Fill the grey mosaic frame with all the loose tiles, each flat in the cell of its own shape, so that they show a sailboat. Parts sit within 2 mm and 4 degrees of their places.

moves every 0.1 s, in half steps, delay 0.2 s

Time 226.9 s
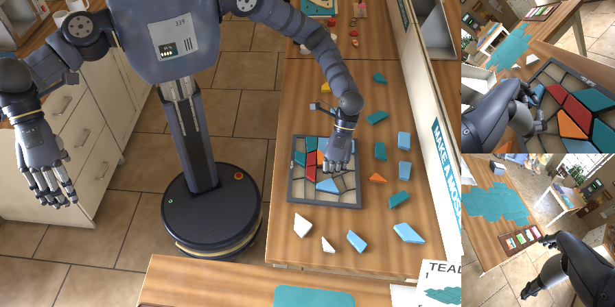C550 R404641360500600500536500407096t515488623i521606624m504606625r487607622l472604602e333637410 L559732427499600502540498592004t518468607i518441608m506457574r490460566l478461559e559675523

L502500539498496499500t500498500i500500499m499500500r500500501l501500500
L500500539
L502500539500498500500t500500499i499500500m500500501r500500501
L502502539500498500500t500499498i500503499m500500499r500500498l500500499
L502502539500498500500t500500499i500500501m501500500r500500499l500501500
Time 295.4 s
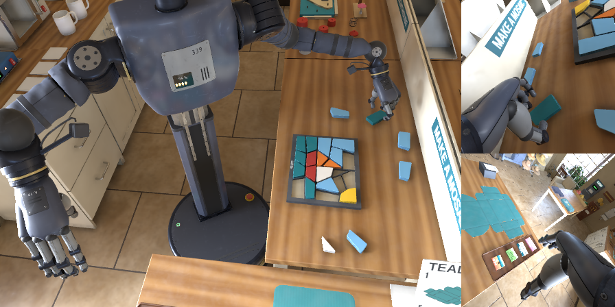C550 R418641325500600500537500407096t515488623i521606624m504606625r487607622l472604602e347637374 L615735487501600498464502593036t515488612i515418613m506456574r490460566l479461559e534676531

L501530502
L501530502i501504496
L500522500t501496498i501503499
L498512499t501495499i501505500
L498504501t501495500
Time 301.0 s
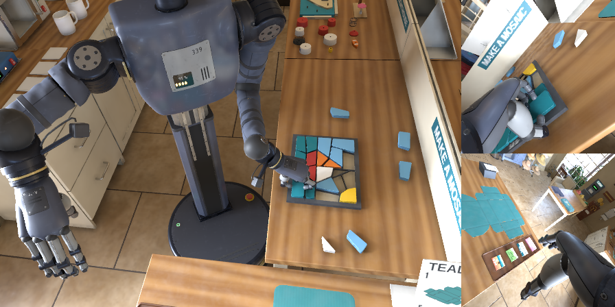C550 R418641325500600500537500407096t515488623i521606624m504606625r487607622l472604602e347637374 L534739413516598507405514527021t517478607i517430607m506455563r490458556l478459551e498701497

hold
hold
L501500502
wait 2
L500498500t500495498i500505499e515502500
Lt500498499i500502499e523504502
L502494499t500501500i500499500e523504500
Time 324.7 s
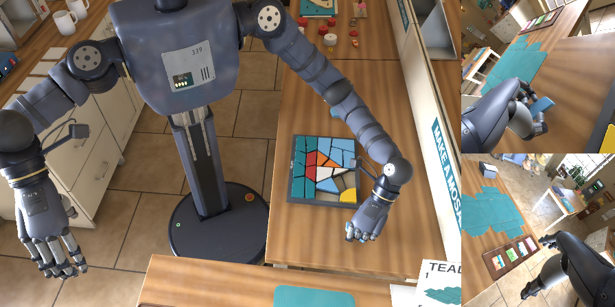C550 R418641325500600500537500407096t515488623i521606624m504606625r487607622l472604602e347637374 L569735371498600498560503580013t517473607i517435608m507455563r490458556l478458551e567683461

L495498557500410508500e449528595
L494500555500410508500e419544576
L497502557500408508500e395552556
L497500559502408508500e378554533
L497502559503408510500
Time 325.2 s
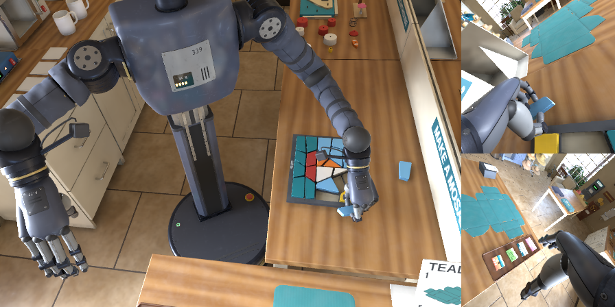C550 R418641325500600500537500407096t515488623i521606624m504606625r487607622l472604602e347637374 L568733387495600493478505597013t517473607i517435608m507455563r490458556l478458551e556690491

L497504557503408510500
L497504557505408511500e396530485
L495504559506408513500e447512490
L495506557506410513500e488504495
L496508555506414513500e504502491
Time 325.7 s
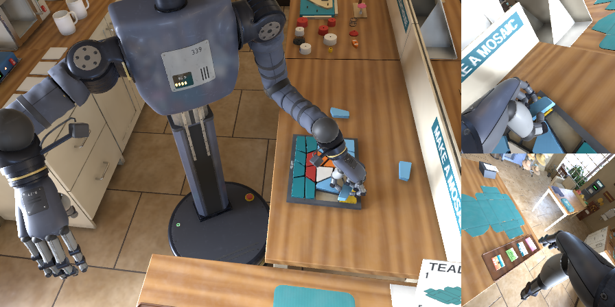C550 R418641325500600500537500407096t515488623i521606624m504606625r487607622l472604602e347637374 L568733403492599488411498545013t517473607i517435608m507455563r490458556l478458551e524702495

L497510540505434511500e507502488
L496510524504460507500e509502489
L496508509504482505500e509502494
Le505500495
L500500500502500501500
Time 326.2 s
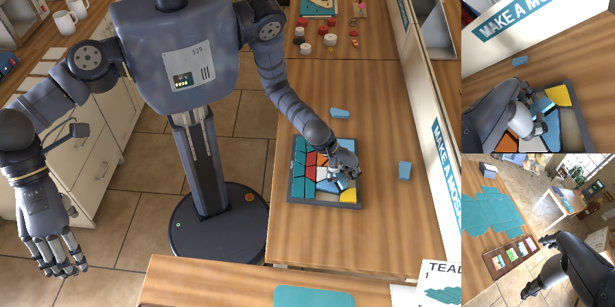C550 R418641325500600500537500407096t515488623i521606624m504606625r487607622l472604602e347637374 L567735415492599486401490486013t517473607i517435608m507455563r490458556l478458551e523702494

L500500500502500499500
hold
hold
hold
hold
L499508502499502498500
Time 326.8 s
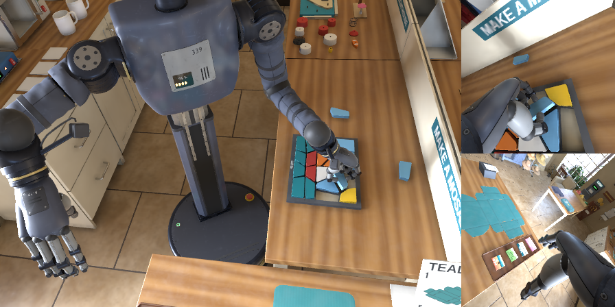C550 R418641325500600500537500407096t515488623i521606624m504606625r487607622l472604602e347637374 L567735414492599487402490485013t517473607i517435608m507455563r490458556l478458551e523702493

L497516503498504494500
L497516503
L501512502499500498500
hold
L503502503
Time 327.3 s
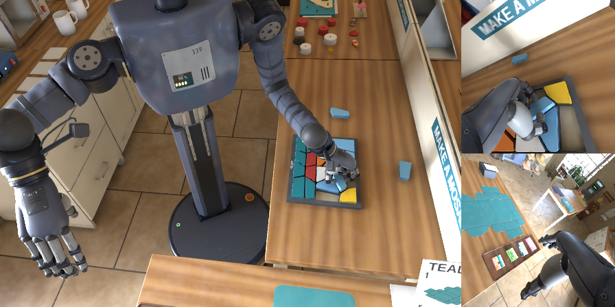C550 R418641325500600500537500407096t515488623i521606624m504606625r487607622l472604602e347637374 L567738415494599486401492487013t517473607i517435608m507455563r490458556l478458551e522702495

L501502504
hold
hold
L500500500t500497498i501504498
L500498500t499500500i500501500
L500494500t500502500i500499500
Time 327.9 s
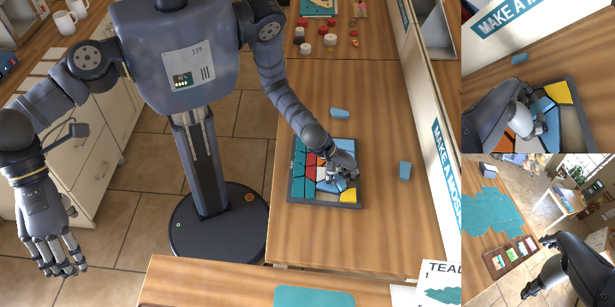C550 R418641325500600500537500407096t515488623i521606624m504606625r487607622l472604602e347637374 L567739415494599486401492487013t517473607i517435608m507455563r490458556l478458551e522702496

L500488500t500504500i500497500
L500482500t500504500i500496499
L501480502500498500500t499507500i499491499m500501503r500501502l500500502
L503484518502492501500t498510503i498487502m500501506l500501504
L507488540502484501500t498508502r500501506l500501503
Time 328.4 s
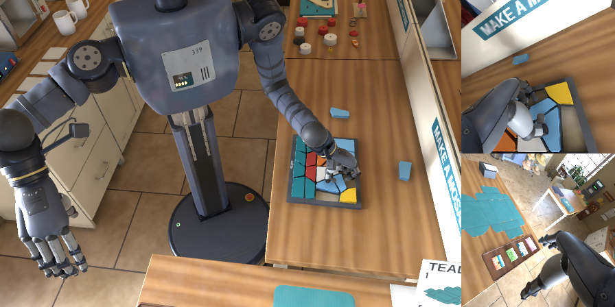C550 R418641325500600500537500407096t515488623i521606624m504606625r487607622l472604602e347637374 L567736415494599486401492487018t517477607i518432608m507455563r490458556l478458551e522702495

L515490577505470503500m500500506r500501504l501503504e484492533
L520492611509456502500m500500506l501502503e477488544
L522496627511450501500r500500502l501501504e481482553
L523500629511450501500r500500502l501500502e493476556
L524500626511450501500r500500502e485478550
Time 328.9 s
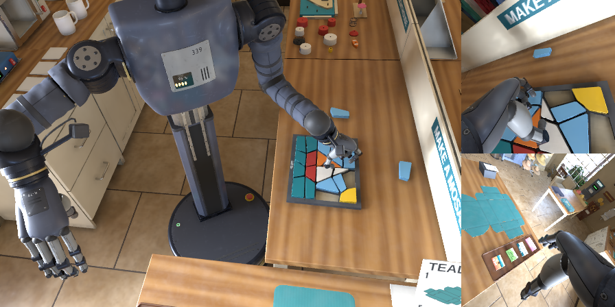C550 R418641325500600500537500407096t515488623i521606624m504606625r487607622l472604602e347637374 L570733428495599488405491469033t515486609i516420610m507457570r490460562l478461556e518700501

L524500626508448500500r500500502l500500501e473482537
L524500626508448500500r500500502e468486527
L524502624510450499500e473488522
L522504625510450497500e476488517
L521508621508450498500e480492512
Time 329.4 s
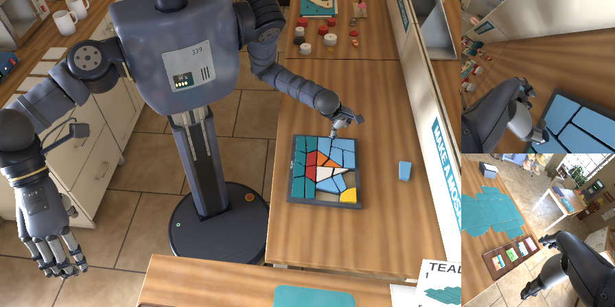C550 R418641325500600500537500407096t515488623i521606624m504606625r487607622l472604602e347637374 L576733464498600495431495428033t515486609i516420610m507457574r490460565l479461559e512695514

L517514591508462498500
L511516555506478498500
L504510524
L502504506502498499500
hold
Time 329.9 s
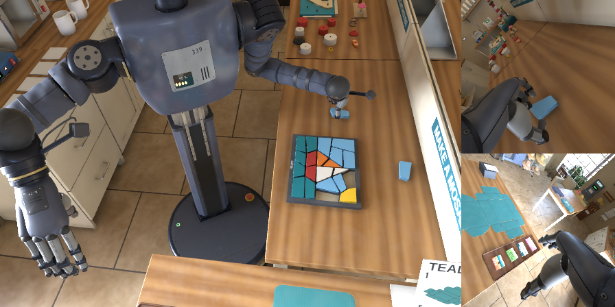C550 R418641325500600500537500407096t515488623i521606624m504606625r487607622l472604602e347637374 L581735493500600501466501406033t515486609i516420610m507456574r490460566l478461560e507693517

hold
hold
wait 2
L499498498
hold
hold
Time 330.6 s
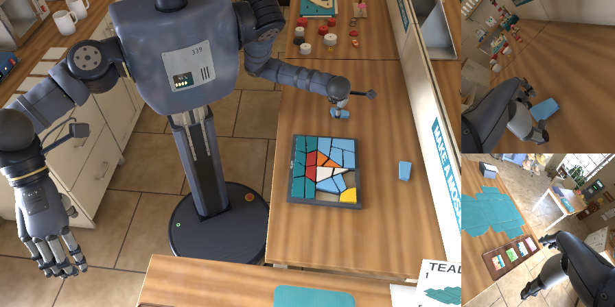C550 R418641325500600500537500407096t515488623i521606624m504606625r487607622l472604602e347637374 L582736495500600502469502405033t515486609i516420610m507456574r490460566l478461560e507693516

hold
L502514501t501495497i501505497
L502528501
L500528500
L500522500t501495500i500505500
L498512501i500505500
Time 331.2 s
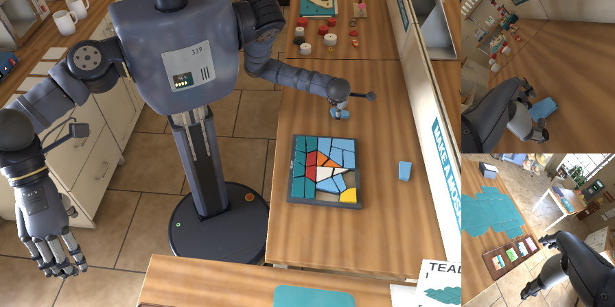C550 R418641325500600500537500407096t515488623i521606624m504606625r487607622l472604602e347637374 L582739495500600502469502405028t516483607i516423608m507456574r490460566l478461560e507694516

Li500505500
L500500500t500498500i500505500
Li501505500
Lt500500499i500499500
Lt500501499i500501499
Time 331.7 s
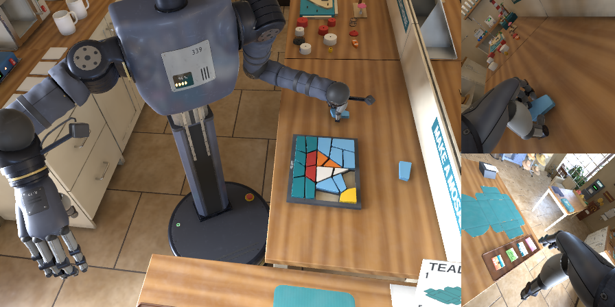C550 R418641325500600500537500407096t515488623i521606624m504606625r487607622l472604602e347637374 L582742495500600502468502405020t517478607i517430608m507456574r490460566l478461560e506694515

Lt500498498i500504498m500500498r500499498l501499498
Lt500496499i501506498m500500497r500500497
Lm500500497r500500497l501499497
Lt500494499i501507498m500500497r500500497
Lm500500497r500500497l501500498
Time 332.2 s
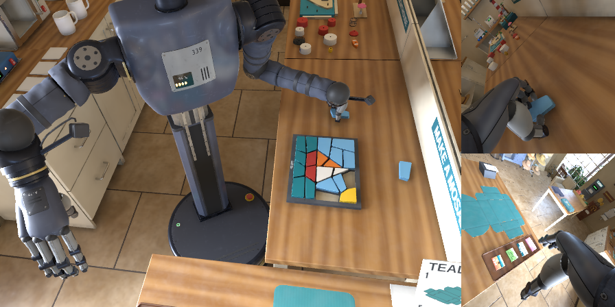C550 R418641325500600500537500407096t515488623i521606624m504606625r487607622l472604602e347637374 L582742495501600502468502405019t517478606i517432607m507456571r490460564l479460558e506694515

L500492500m500500497r500500497l500500498
L499484498m500500497l500500498
L500474484500508500500m500500497r500499497l500500498e508494508
L498468461501518502500e517494510
L494470425501536504500m500500497r500499498l500499498e530500502
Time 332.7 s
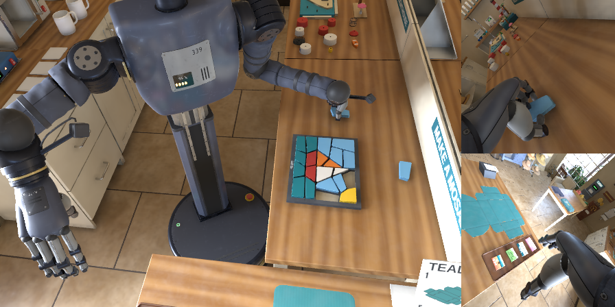C550 R418641325500600500537500407096t515488623i521606624m504606625r487607622l472604602e347637374 L582739494501600502468502405018t517477607i517431608m507456567r490460560l479460554e507694515

L491478392502552508500e542506493
L492488380502558508500m500499498r500499498l500499498e552508484
L493496377502558508500e555510475
L491500378501558510500e558510468
L491500378499558511500e558510461
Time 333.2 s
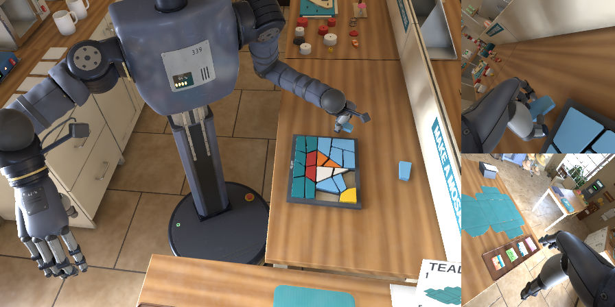C550 R418641325500600500537500407096t515488623i521606624m504606625r487607622l472604602e347637374 L580733472497600504436501423018t517477607i517431608m507456563r490459557l478459552e516694515

L491500378499558511500e556512456
L491500378499558511500e555510450
L491502378497558511500e553508444
L493504384497556511500e547506444
L495508412496542509500e534504458
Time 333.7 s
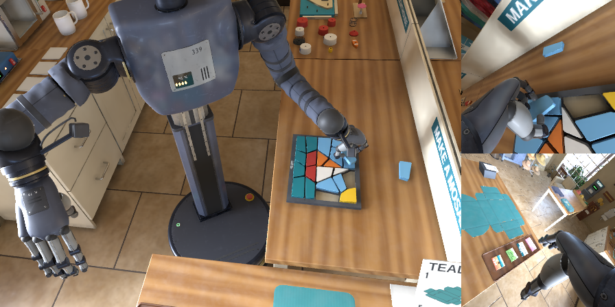C550 R418641325500600500537500407096t515488623i521606624m504606625r487607622l472604602e347637374 L577733435491599509404493474019t517477607i517431608m507455563r490458556l478459551e532697503

L495510445495526505500
L498506476497512503500
hold
L500500500
hold
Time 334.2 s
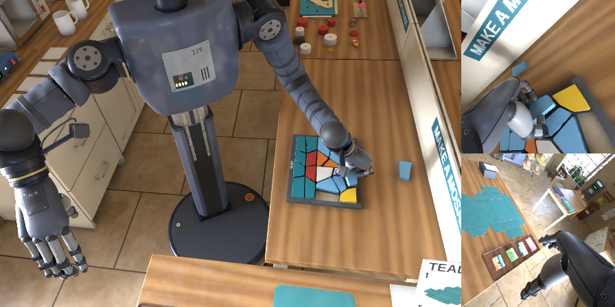C550 R418641325500600500537500407096t515488623i521606624m504606625r487607622l472604602e347637374 L576735419488599511401488502019t517477607i517431608m507455563r490458556l478459551e540698492

L500502500
L500508500
L501516502
L499516502
L498512501498500499500
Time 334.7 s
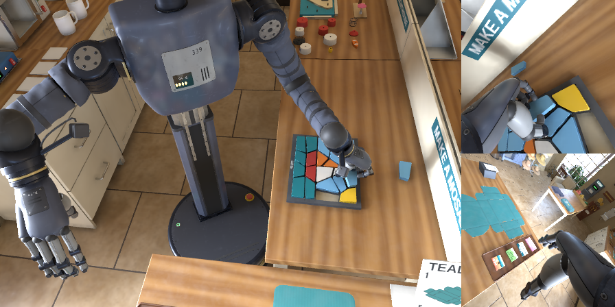C550 R418641325500600500537500407096t515488623i521606624m504606625r487607622l472604602e347637374 L576737418488599510401487502019t517477607i517431608m507455563r490458556l478459551e540698493

L501508498
L503504497500500500500
L501500498502500499500
L500500500503500497500
hold
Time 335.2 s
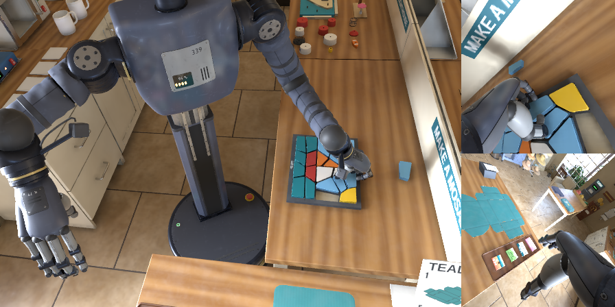C550 R418641325500600500537500407096t515488623i521606624m504606625r487607622l472604602e347637374 L576739418488599510401488502019t516477607i517431608m507455563r490458556l478459551e539698493

hold
Lt501496498i501506498r500499500
L502498499t500499499i500502499
L502494499t500501500i500499500r500501500
L500490500t500502500i500498500r500501500
L500484500t499504501i499496500
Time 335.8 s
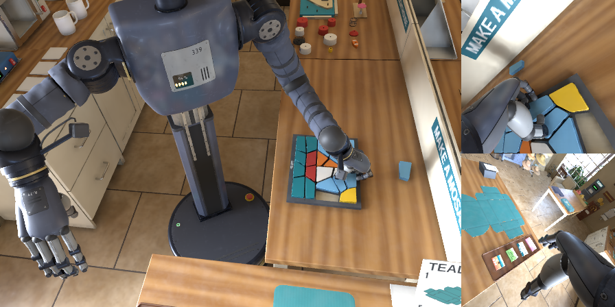C550 R418641325500600500537500407096t515488623i521606624m504606625r487607622l472604602e347637374 L576739418489599511401489502019t517477607i517431608m507455563r490457556l478459551e539699492

L502482501t499507501i499492500m500501502r500500502l500501501
L515484502499504498500i499492500m500501506r500500504l500501503
L535486505497508497500m500502507r500501503
L568490513493514498500m500501507r500501506l501501506
L596494517490520494500m499500505e544466540
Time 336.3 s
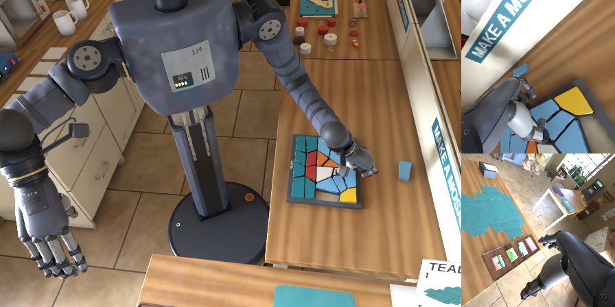C550 R418641325500600500537500407096t515488623i521606624m504606625r487607622l472604602e347637374 L579735419491599510401490504030t516484608i516422608m507457567r490459559l478460553e540698493

L609496518490522492500m499499504r500500504e547460541
L609498520490522492500l500500502e541462536
L609502518490522492500r500500502e537464529
L602508518491520490500l500500501e535466522
L578512514494516491500
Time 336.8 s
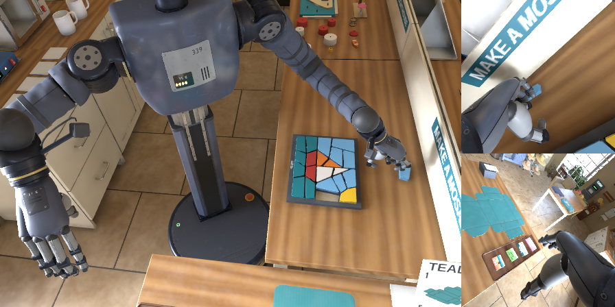C550 R418641325500600500537500407096t515488623i521606624m504606625r487607622l472604602e347637374 L603733422496600504402496522031t516485608i516421608m506457574r491459564l479461558e551689502

L548514510495510495500
L522510504
hold
hold
hold
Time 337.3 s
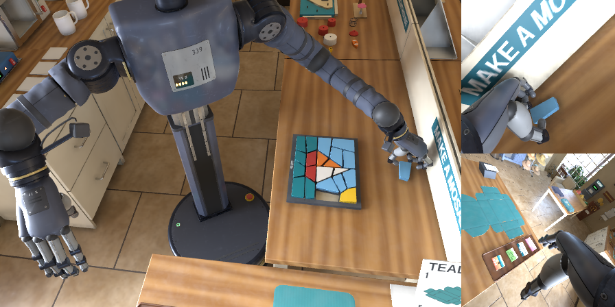C550 R418641325500600500537500407096t515488623i521606624m504606625r487607622l472604602e347637374 L621736425501600499406502534031t516485608i516421608m506457574r491460566l479461559e557684505

hold
hold
hold
L498502501
hold
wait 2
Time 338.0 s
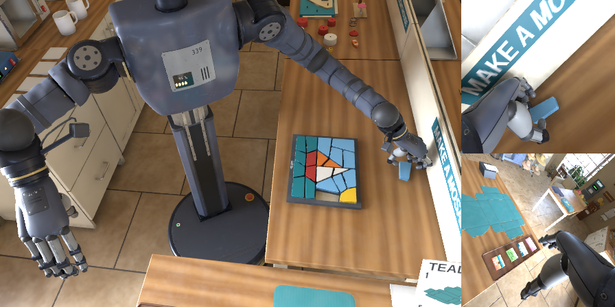C550 R418641325500600500537500407096t515488623i521606624m504606625r487607622l472604602e347637374 L621737425502600499406502533031t516485608i516421608m506457574r491460566l479461559e557684505

L501512502t501496499i501505500
L502522501502500499500
L502524499
L499520498t500495499i500505500
L498512501i500505500
Li500505500
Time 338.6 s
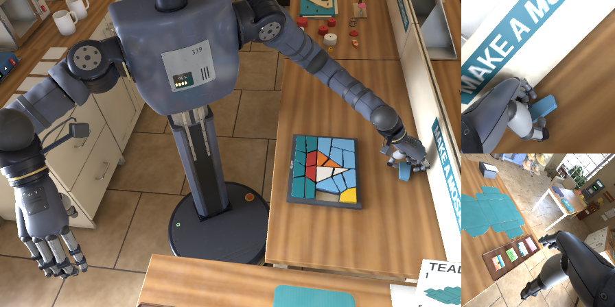C550 R418641325500600500537500407096t515488623i521606624m504606625r487607622l472604602e347637374 L621740425502600500406502533026t516482607i517426608m506457574r491460566l479461559e556685504

Lt501498500i501505500
Li501505500
Lt501497500i501505500
Lt500500499i500501499
Lt500497499i500503498m500500498r500500499l500500499
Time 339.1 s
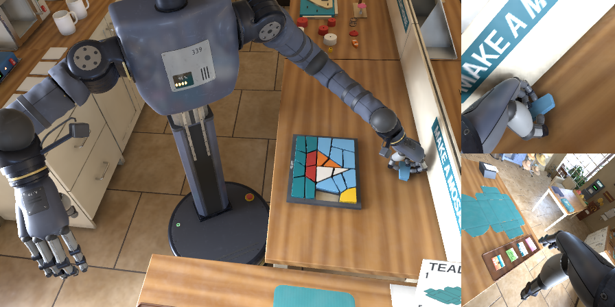C550 R418641325500600500537500407096t515488623i521606624m504606625r487607622l472604602e347637374 L621742425502600500406502533018t517477606i517432608m506457574r491460566l479461559e556686503

Lt500495498i501505497m501500497r500500497l501500497
Lm501500497
Lt500494498i501508497m500500497r500500497
L500498500m500500497r499500497l501500498
L500492500m500500497l500500498
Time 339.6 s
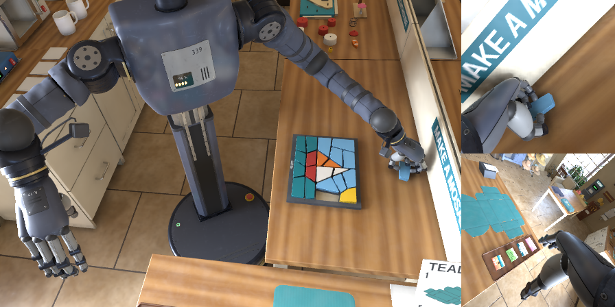C550 R418641325500600500537500407096t515488623i521606624m504606625r487607622l472604602e347637374 L621742425502600500406502533016t517475606i518433608m507456571r491460563l479461557e556686503

L500484500500502500500m500500497r500500497l500500498
L495474497500512500500m500500497r500499497l500500498
L486466495500528500500
L473468493501554498500m500500497r500499498l500499498
L461476488503578497500
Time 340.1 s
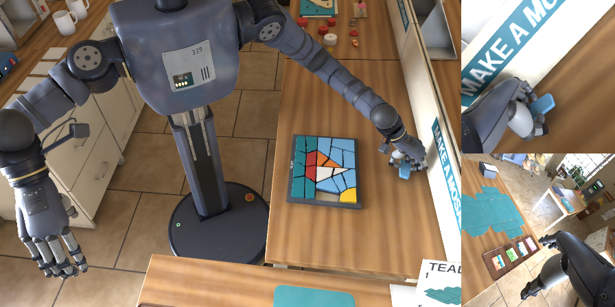C550 R418641325500600500537500407096t515488623i521606624m504606625r487607622l472604602e347637374 L620738425502600500408502540016t517475607i517433608m506456566r490459559l479461554e557684505

L456488485506586498500
L456496485506586500500m500499499r500499499l500499499
L461500486504582501500
L463500487502574501500
L466500491504568501500m500499499r499499499l500499499
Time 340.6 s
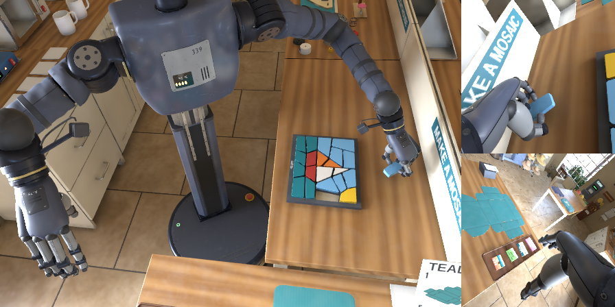C550 R418641325500600500537500407096t515488623i521606624m504606625r487607622l472604602e347637374 L610733422504600502452500588016t517475607i517433608m506456564r490459557l478460552e570662514

L471498491504566501500e527472470
L470498490504566501500e505516480
L461500488505574503500
L459498486507582502500
L458498484507588502500
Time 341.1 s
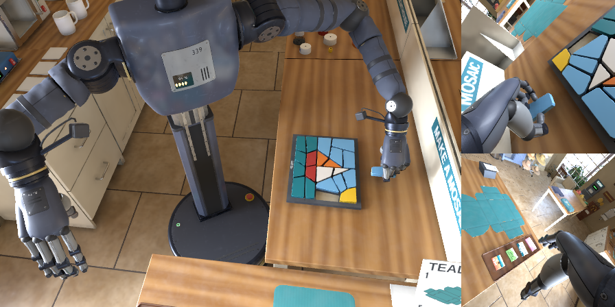C550 R418641325500600500537500407096t515488623i521606624m504606625r487607622l472604602e347637374 L601733419506600503517496598016t517475607i517433608m506455562r490457556l478458551e582648507

L456500485507588502500
L456500485509588504500
L456500485511588503500
L456500485509588504500
L457500487509586504500
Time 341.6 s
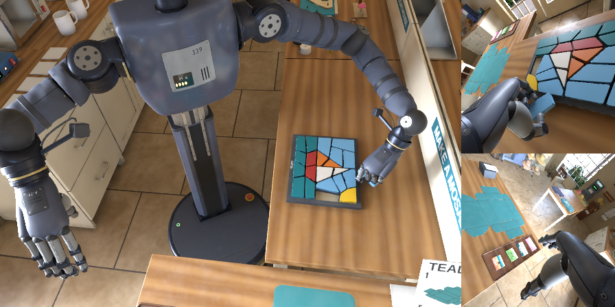C550 R418641325500600500537500407096t515488623i521606624m504606625r487607622l472604602e347637374 L588733415507600505588491547016t517475607i517433608m506455562r490457556l478458551e582661493

L457500487511586503500
L456500485511588503500
L456500485511588503500
L456500485511586503500e498494424
L456500485511586503500e508472423
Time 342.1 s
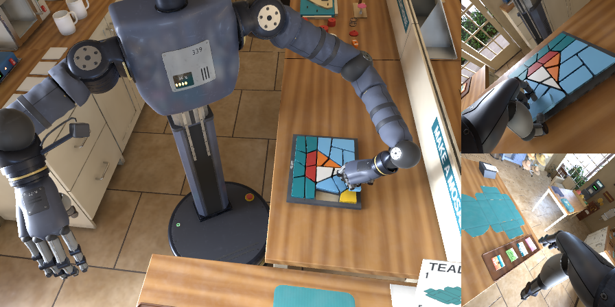C550 R418641325500600500537500407096t515488623i521606624m504606625r487607622l472604602e347637374 L576733411508599507593495465016t517475607i517433608m506455562r490457556l478458551e580669471

L459500486512586505500e506466422
L457500487512586507500e499466421
L455500485512586507500e495464421
L455502487514586506500e489464420
L458504489514584506500e485460421
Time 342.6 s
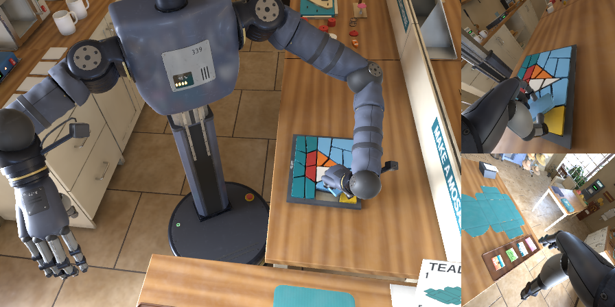C550 R418641325500600500537500407096t515488623i521606624m504606625r487607622l472604602e347637374 L564733407511599509536505407016t517475607i517433608m506455562r490457556l478458551e580663450

L466506491510566506500e484466436
L480508495507540502500e486478456
L491506498504520501500e492488479
hold
hold
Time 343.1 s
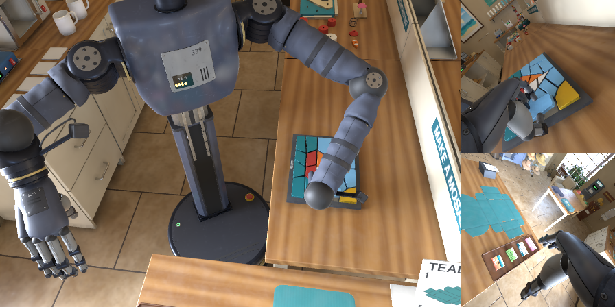C550 R418641325500600500537500407096t515488623i521606624m504606625r487607622l472604602e347637374 L555735404513598512477515404016t517475607i517433608m506455562r490457556l478458551e577654432

hold
L498510501499500502500
L496518501497502503500e499496498
L498518501497502503500e498492492
L499512498t499495497e498494492
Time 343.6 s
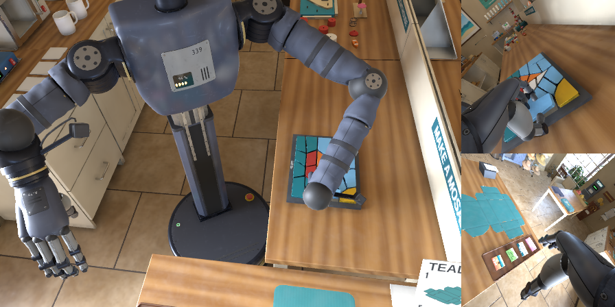C550 R418641325500600500537500407096t515488623i521606624m504606625r487607622l472604602e347637374 L555737404512599511475514404016t517475607i517433608m506455562r490457556l478458551e576654431

L498506499e498498494
L498502499
L498500499
hold
hold
